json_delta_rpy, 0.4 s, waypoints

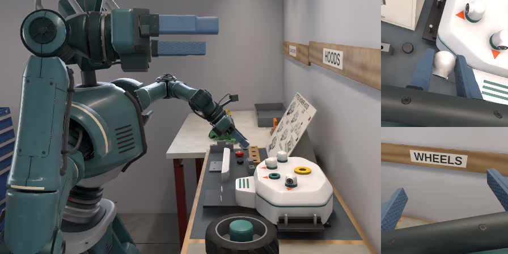R 374 -398 545, 97 22 -7, 23 -94 25, 110. L 432 290 183, 67 5 -74, 8 -100 0, 29. Base. Camera 424 -925 550, -14 96 -24, 99 13 -7

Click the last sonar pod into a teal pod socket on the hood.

{"right": {"position": {"x": 0.0, "y": -0.2, "z": -0.3}}, "left": {"position": {"x": 37.7, "y": -151.1, "z": -2.0}, "rotation": {"roll": 0.1, "pitch": 0.0, "yaw": 2.3}, "grip": 0.00}, "base": {"forward": 0.0, "left": -0.1, "turn_left": 0.0}}
